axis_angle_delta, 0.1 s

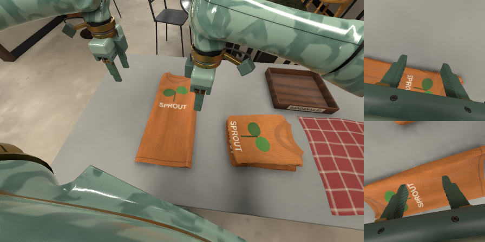R 452 87 144, -1 1 -100, -99 -17 0, 60. L 463 368 143, 0 0 -100, 97 26 0, 60. Base. Camera 175 27 456, 49 21 -84, 39 -92 0

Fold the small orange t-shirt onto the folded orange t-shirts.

right position: 0.3 0.4 -0.8; rotation: 0.63 0.32 0.71 0.7
left position: -0.1 -1.2 -0.8
base: 0.0 0.0 0.0
